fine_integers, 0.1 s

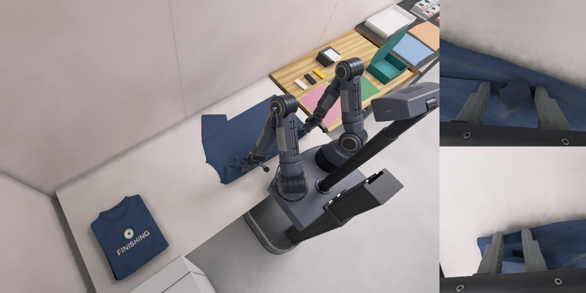R 291 -248 33, 0 0 -100, -1 100 0, 22. L 315 218 23, 19 4 -98, -24 97 0, 55. Base. Camera -42 714 1355, 37 -29 -88, -56 -83 4
29057,-24767,3259,92,-31366,10,2213,31504,21824,2313,-3616,29288,316,5524,0,0,0

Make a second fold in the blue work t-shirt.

29055,-24773,3265,96,-31366,-4,2213,31504,21751,2369,-3618,29286,313,4523,16,-10,0
